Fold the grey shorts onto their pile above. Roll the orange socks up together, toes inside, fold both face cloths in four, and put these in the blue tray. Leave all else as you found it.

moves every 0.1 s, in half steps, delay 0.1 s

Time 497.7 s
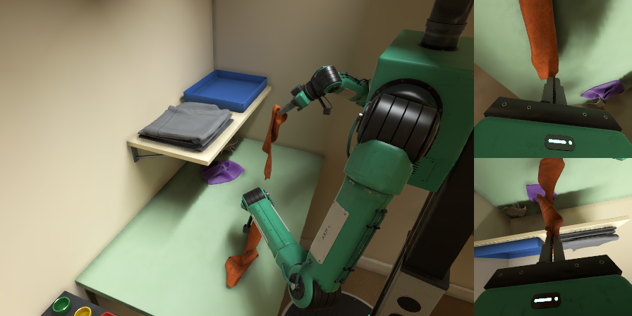C534 R546626524435571526463500407004e646623567 L527717479511584553415479549003e551658362

L515528541496500502500
L515526541
L517524542497500501500
L518520545497500501500
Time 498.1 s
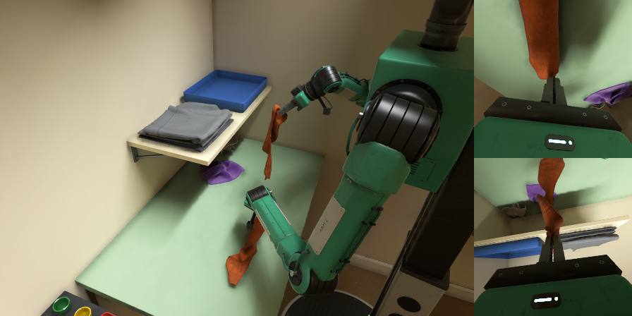C534 R546626524435571526463500407004e645623567 L530724488509585551416480549003e553660372

L518516545
L519514543
L515510534
L510504522
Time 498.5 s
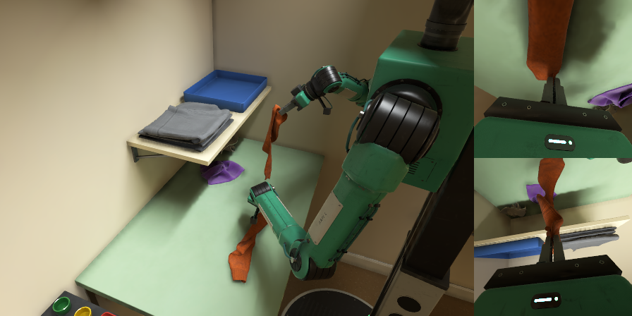C534 R546626524435571526463500407004e646623567 L534728498509586550416480550003e555661383

L506500510
hold
hold
hold
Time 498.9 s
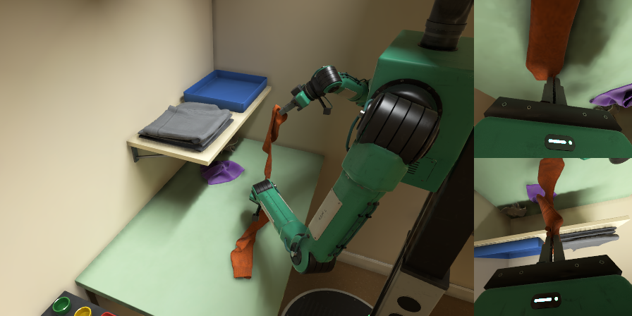C534 R546626524435571526463500407004e646623567 L535729501509586550416480550003e556661386

hold
hold
L499498495
hold
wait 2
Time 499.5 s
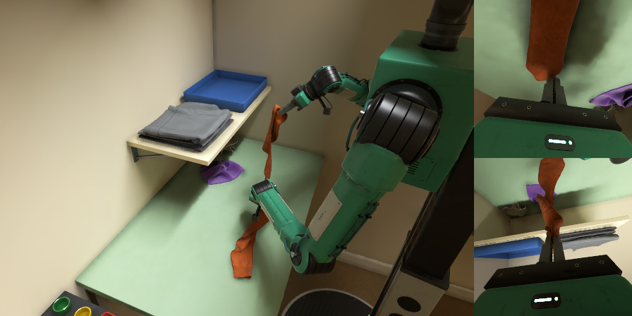C534 R546626524435571526463500407004e646623567 L535729501509586550416480550003e556661386

L499490490497500501500
L497478485496500500500
L493466475492500498500
L492458470490500497500
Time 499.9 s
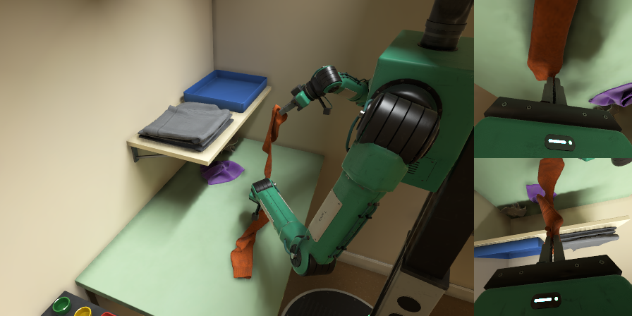C534 R546626524435571526463500407004e646623567 L534726499509587548416481550003e555661385

L489454466490500497500
L491454467491500495500e477494480
L491456467490500497500
L491456467490500497500
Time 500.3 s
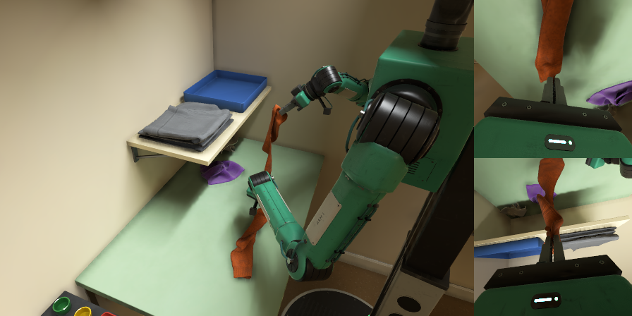C534 R546626524435571526463500407004e646623567 L532717492511590542415487551003e552660380

L492456465489502496500
L493456468489508498500
L494462471494518506500
L494466474499528509500
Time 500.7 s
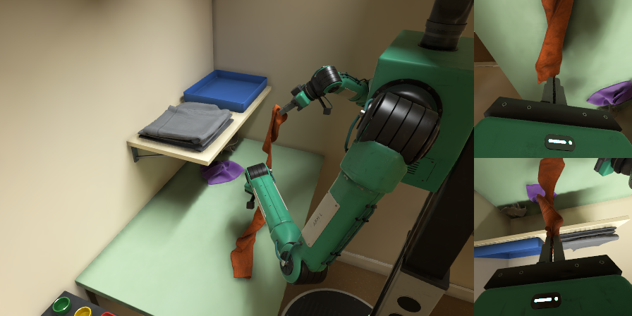C534 R546626524435571526463500407004e646623567 L530707486513593535417492555003e548659377

L494468474500534512500
L493468475500536512500
L495470476500536512497
L498470476500536512500
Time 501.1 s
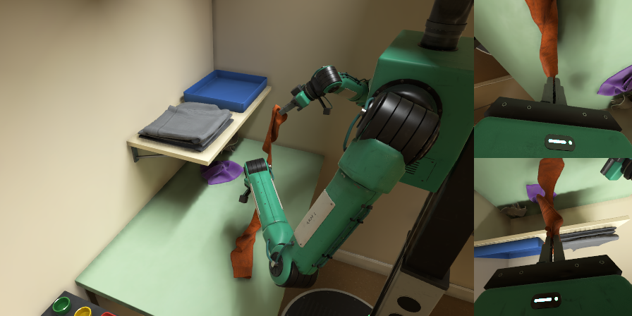C534 R546626524435571526463500407004e646623567 L529701481514594531434485573003e540656373

L495470476500536512500
L497474477500536512506
L496476479502534513500
L498476480502534513500
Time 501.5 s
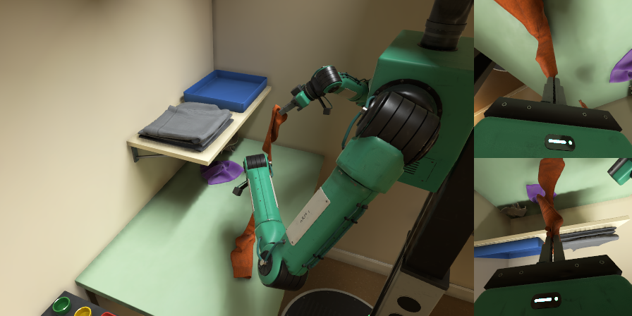C534 R546626524435571526463500407004e646623567 L528695476513595528457480588002e533652369

L497478482500534512500
L498480483500536512500
L499484486500536512500
L500486488501534510500
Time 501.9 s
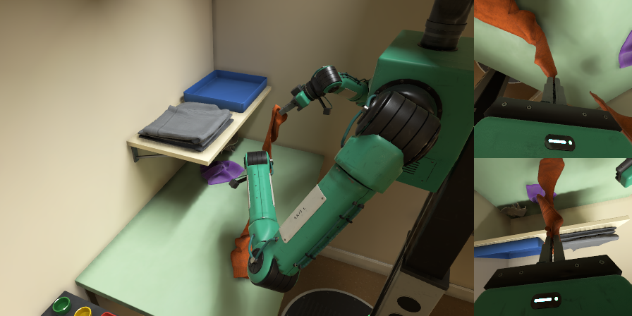C534 R546626524435571526463500407004e646623567 L527691473511596525483477596003e527649367

L502490489501534510500
L503492490503536511500
L502494492504536509500
L502494492504536509500
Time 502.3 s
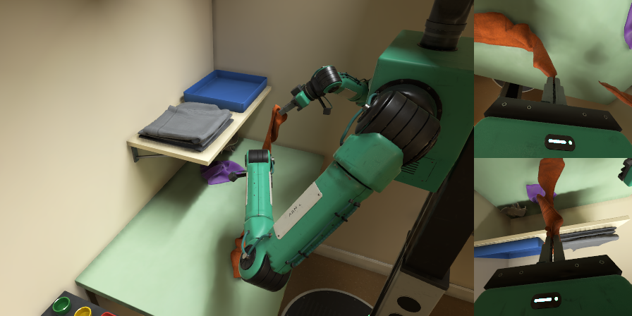C534 R546626524435571526463500407004e646623567 L527689471510597524510475596003e522645365

L501492494504536509500
L502494492504536509500
L502494492504536509500
L504496493504536509500
